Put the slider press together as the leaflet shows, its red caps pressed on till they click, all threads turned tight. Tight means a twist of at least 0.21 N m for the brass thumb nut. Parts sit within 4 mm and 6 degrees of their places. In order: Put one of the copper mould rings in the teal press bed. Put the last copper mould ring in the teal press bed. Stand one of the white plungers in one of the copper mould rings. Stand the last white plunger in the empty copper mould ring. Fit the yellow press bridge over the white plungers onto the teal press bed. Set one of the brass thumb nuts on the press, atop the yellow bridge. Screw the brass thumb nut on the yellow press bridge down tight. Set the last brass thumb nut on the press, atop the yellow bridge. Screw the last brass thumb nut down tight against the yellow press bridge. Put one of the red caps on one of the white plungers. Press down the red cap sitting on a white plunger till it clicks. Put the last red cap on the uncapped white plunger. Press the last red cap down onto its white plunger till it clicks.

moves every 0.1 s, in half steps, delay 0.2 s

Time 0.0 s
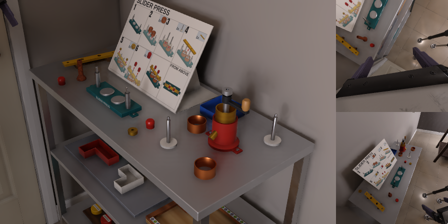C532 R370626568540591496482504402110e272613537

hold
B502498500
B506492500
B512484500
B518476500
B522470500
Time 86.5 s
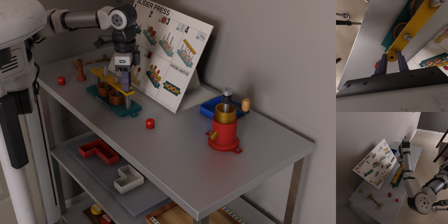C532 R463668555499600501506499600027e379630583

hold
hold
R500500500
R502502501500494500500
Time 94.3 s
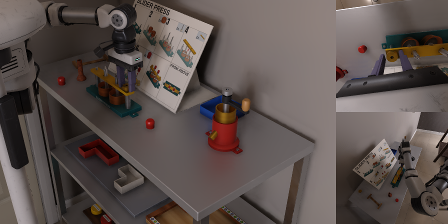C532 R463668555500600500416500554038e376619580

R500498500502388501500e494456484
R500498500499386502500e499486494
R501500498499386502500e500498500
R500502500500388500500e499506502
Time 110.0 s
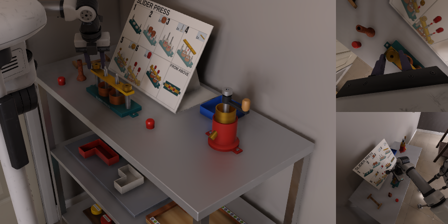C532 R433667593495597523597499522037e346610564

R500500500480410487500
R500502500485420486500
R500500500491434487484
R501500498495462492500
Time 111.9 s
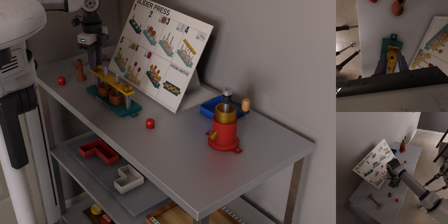C532 R433667592500600500558500582027e346612565

R500500500501616498500
R500500500501616498500
R500500500502616497500
R500500500502616497500e496544509
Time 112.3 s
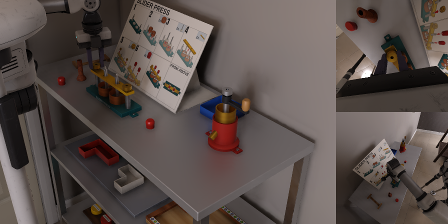C532 R433667593499600500599501515027e346619568

R500500500499616497500e496516502
R498500499499616497500e497500498
R497500501499616497500
R497500501499618497500e495500497
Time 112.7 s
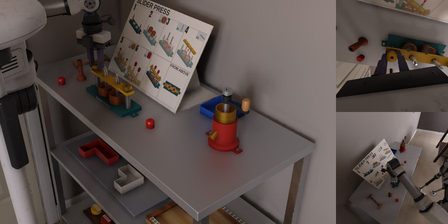C532 R433667592499600500576501435027e346623569

R497500501499618497500e498494496
R497500501501616498500
R497500501501616498500e497500498
R497500501501616498500e501494498
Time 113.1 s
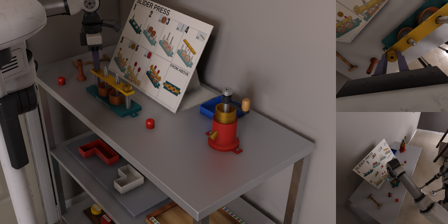C532 R433668592500600500500500400027e346625569

R497500501501616498500
R499500502501616498500e499492497
R499500502501616498500
R498500503501616498500e500502500
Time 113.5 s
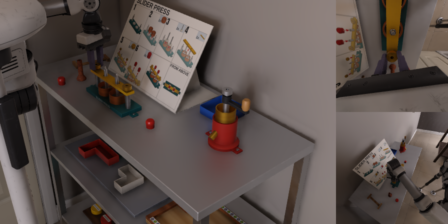C532 R433668592500600499425500434027e346624569

R498500503501618498500e499492497
R499500502502616497500
R499500502502616497500e498502499
R499500502501614498500e498490496
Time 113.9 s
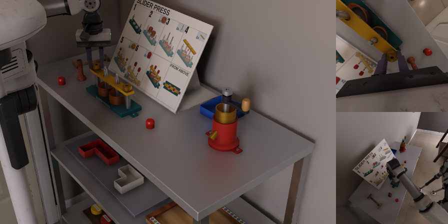C532 R433668592499600499401499514027e346624569

R499500502499596497500
R499500502499570497500
R499500502499540497500
hold
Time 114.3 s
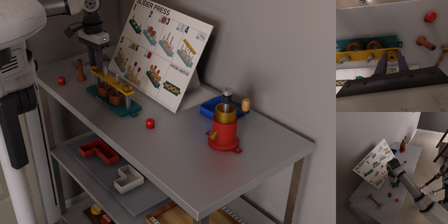C532 R433668592499600500437499578027e346624569

hold
hold
R499500502501498498511
hold
hold
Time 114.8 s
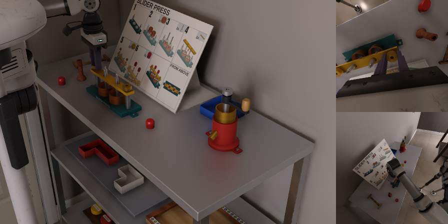C532 R433668592499600500447500585027e346625569

hold
hold
hold
hold
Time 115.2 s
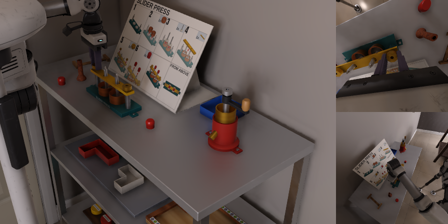C532 R433668592499600500447499585037e346625569

hold
R501500498498482499500
R501500498497448501500
R500500500499418502500
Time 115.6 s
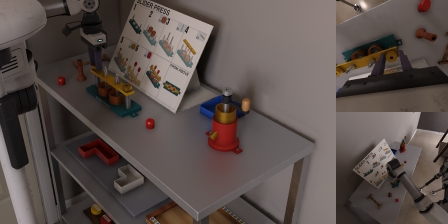C532 R433668592500600500443500582038e346625569

R500500500499400502500
R500500500500392500500
R500500500500388500500
R500500500499388502500e500458486
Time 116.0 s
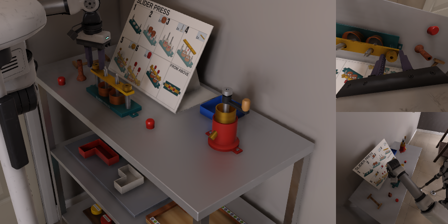C532 R433668592500600500404500527038e346619567

R500500500499388502500
R500500500499388502500
R500500500500388500500e499492497
R500500500500388500500
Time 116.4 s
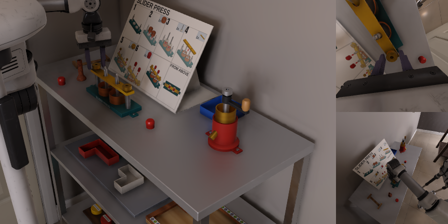C532 R433668592499600500415499447038e346611565

R500500500500388500500e499506502
R500498500499388502500e499504502
R501500498498388499500e500502500
R500500500500386500500e500502500
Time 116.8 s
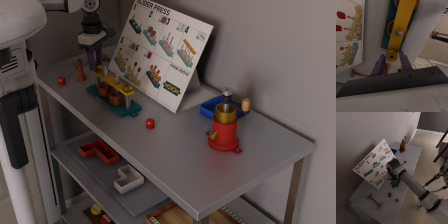C532 R433668592500600500481500402038e346611565

R500500500499386502500
R502500501499388502500e499504502
R500500500499388502500
R500502500500388500500e499506502
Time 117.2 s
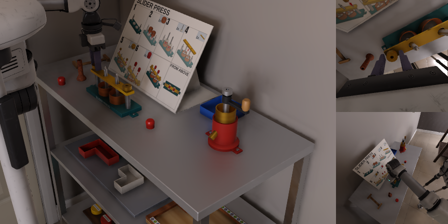C532 R433667592500600500560500420038e346611564

R500500500500388500500e500502500
R500500500499388502500e500500500
R500498500499388502500e502500501
R500500500499388502500e501506503
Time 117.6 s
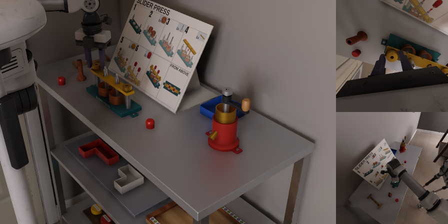C532 R433668592500600500599500490038e346611564

R500500500499388502500e496508502
R500500500499388502500e501494498
R500500500499388502500e499504502
R500500500500398500500
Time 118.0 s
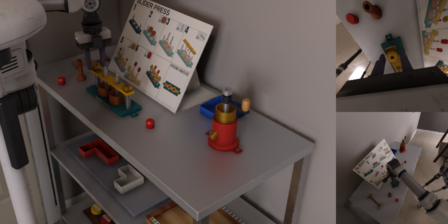C532 R433668592500600500575500566038e346611565

R500500500500418500500e500488496
R500500500499446502483
R500500500499476502500
hold
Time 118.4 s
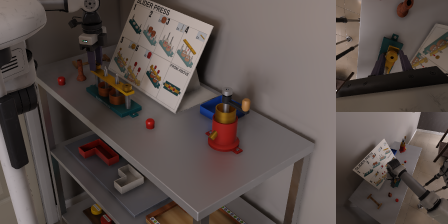C532 R433668592500600500524500597038e346609564

hold
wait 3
R500500500500500500490
hold
hold
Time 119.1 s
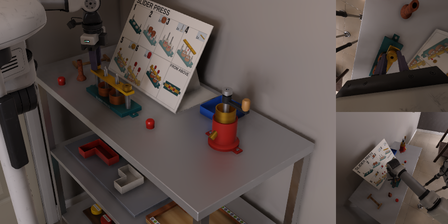C532 R433668592500600500522500598027e346609564

R500500500501534498500
R500500500501572498500
R500500500501596498500
R500500500501606498500
R500500500501610498500
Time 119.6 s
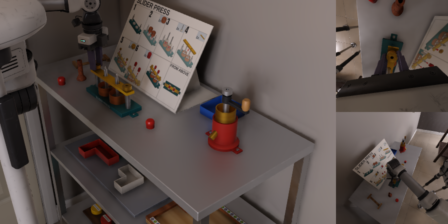C532 R433668592499600500561500579027e346613566

R500500500501612498500e497544512
R500500500502612497500
R500500500500612496500
R500500500499612497500
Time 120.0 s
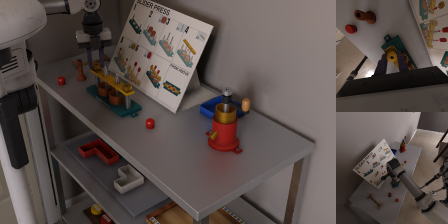C532 R433668592499600500600501510027e346621568

R498500499499612497500e498502499
R498500499499612497500
R498500499499612497500e497512501
R498500499499612497500e493498496
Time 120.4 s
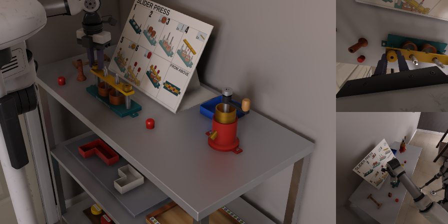C532 R433668592499600500575501433027e346624569

R498500499499612497500e498492496
R498500499499612497500
R498500499499614497500e497500498
R497500501499614497500e499494497
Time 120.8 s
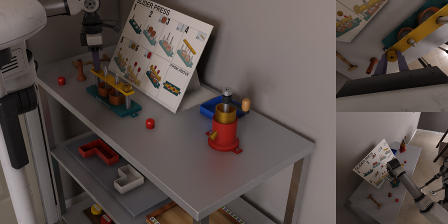C532 R433668592500600500502500400027e346625569

R497500501501612498500
R497500501501612498500e497500498
R497500501501612498500e499494497
R499500502501612498500
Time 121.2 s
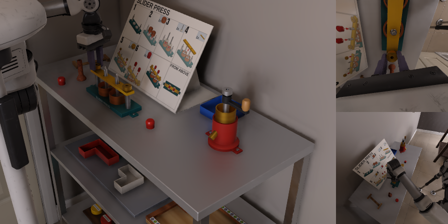C532 R433668592500600500427500431027e346624569

R499500502501612498500e498498499
R499500502501612498500e499490497
R499500502502612497500
R499500502502612497500e493498496
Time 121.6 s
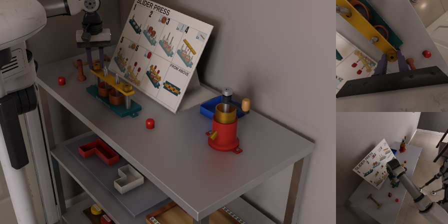C532 R433668592499600499400499507027e346624569

R499500502501608498500e495494497
R499500502501592498500
R499500502501570498500
R499500502501538498500
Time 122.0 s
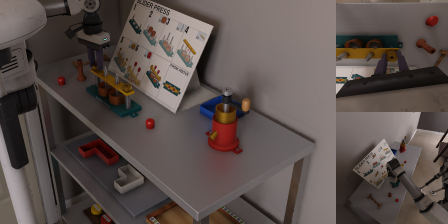C532 R433668592499600500433500574027e346625569

hold
R500500500501502498500
hold
R499500502499500497511
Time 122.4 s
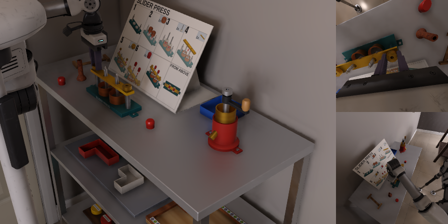C532 R433668592499600500447500585027e347626570

hold
hold
R500500500500498500500
R500500500
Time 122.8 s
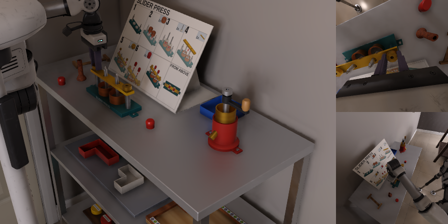C532 R433668592500600500447500585031e346626570

hold
R500500500500494500500
R500500500500466500500
R500500500500434500500
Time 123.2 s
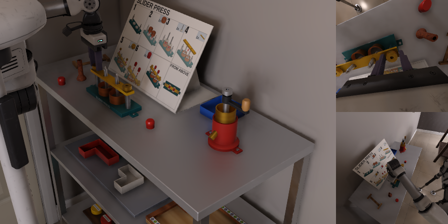C532 R433668592500600500445500584038e346626570

R500500500500408500500
R501500498499394502500
R501500498497388501500e499460487
R500500500500388500500
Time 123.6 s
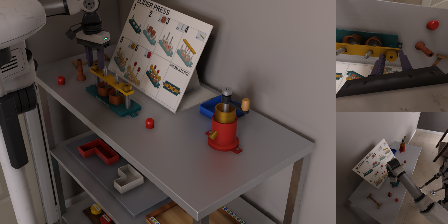C532 R433668592499600500407499536038e346621568

R500500500500388500500
R500500500499388502500
R500500500497388501500
R500500500500388500500e498492496
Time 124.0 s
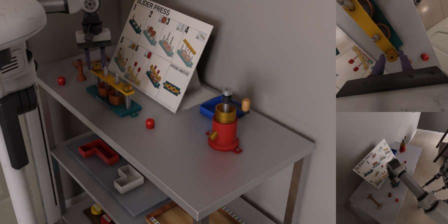C532 R433668592500600500410500456038e346613565

R500500500500388500500
R500500500499388502500e499502502
R500498500499388502500e499504502
R500500500500388500500e498500499
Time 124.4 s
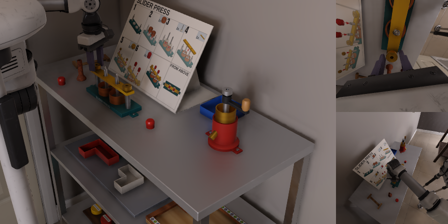C532 R433668592500600500471500404038e346611564

R500500500500388500500e498504499
R500500500499388502500
R500500500499388502500e501504503
R500500500499388502500e499502502
